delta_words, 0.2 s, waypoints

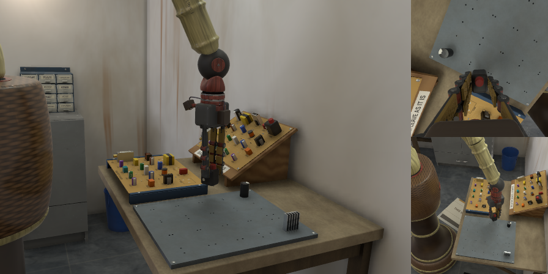R 26 320 988, 1 100 -1, -57 0 -82, 33. Camera 412, 1 23 97, 100 -4 0

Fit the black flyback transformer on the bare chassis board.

R left 35 down 5 away 50 cw 16 close 9
